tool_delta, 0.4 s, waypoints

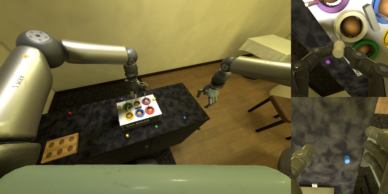R 428 582 425, 1 100 0, 43 -1 -91, 77, tips 0 -49 145, 23 47 147, 0 46 147, -23 47 146. L -77 545 448, 1 100 1, -32 2 -95, 11, tips 0 14 143, 23 -82 144, 0 -15 145, -23 -77 145. Base. Head 0 52. Camera 1612, 0 79 62, 100 0 0

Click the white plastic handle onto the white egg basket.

R500500501500500500501t500499500i500500500m500501500r500500500 L501500493506501504489t500470482i500501500m500547466r500499500 B500500500 E500500
